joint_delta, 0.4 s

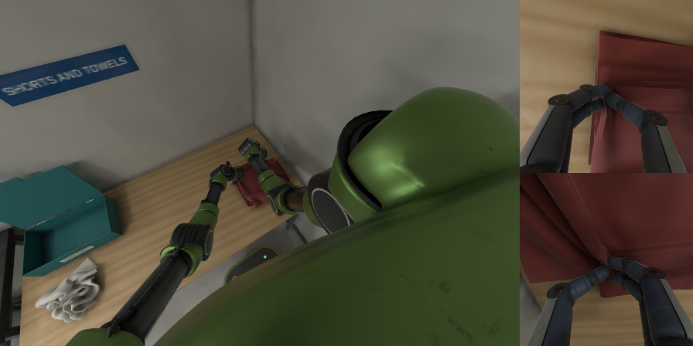R joints 9 17 65 -39 -80 -90, 556 -360 56, 0 3 -100, 5 100 3, 0, tips 0 -5 140, 12 9 144, -12 8 144. L joints -38 32 39 42 -42 96, 555 -202 54, 22 -6 -97, -5 -100 5, 0, tips 0 7 141, 12 -6 143, -12 -8 143. Torso joints 770. Base. Head -35 60. Camera 89 -40 959, 41 -29 -87, -57 -82 0

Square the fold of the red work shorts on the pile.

R499496521502485489500t500516491i500483492m500483492 L499480551477486524500t500481489i500513494m500513494 B500500500 E500500
